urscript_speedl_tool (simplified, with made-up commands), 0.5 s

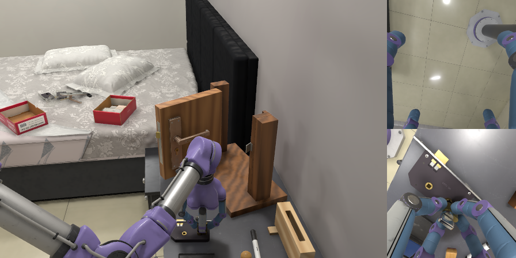R 14 817 845, -2 100 2, 100 2 -5, 26, tips 0 -24 178, 12 -1 178, 0 22 178, -14 -1 178. L -896 320 1067, 0 100 0, 90 0 -43, 195, tips 0 110 179, 110 0 179, 0 -110 179, -110 0 179. Camera 872, -1 49 87, 100 2 0

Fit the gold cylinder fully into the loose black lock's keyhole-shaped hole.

right: speedl(in_tool([-0.001, 0.000, -0.006, 0.00, 0.00, 0.00]), a=5)
right: rq_move(173)
right: set_thumb([0.000, -0.080, 0.018])
right: set_index([0.095, 0.002, 0.023])
right: set_middle([0.004, 0.085, 0.021])
right: set_ring([-0.093, 0.006, 0.027])
left: speedl(in_tool([0.000, 0.000, 0.000, 0.00, 0.00, 0.00]), a=5)
left: rq_move(0)
left: set_thumb([0.000, 0.000, 0.000])
left: set_index([0.000, 0.000, 0.000])
left: set_middle([0.000, 0.000, 0.000])
left: set_ring([0.000, 0.000, 0.000])
